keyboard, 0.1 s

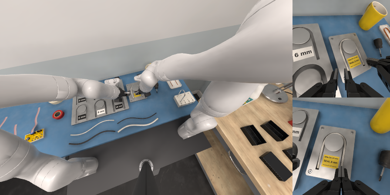R -27 580 384, -17 93 34, 90 0 45, 0. L -139 566 356, 27 85 45, 96 -27 -6, 14. Camera 1490, 0 86 51, 100 0 0

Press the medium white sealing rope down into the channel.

R> r1
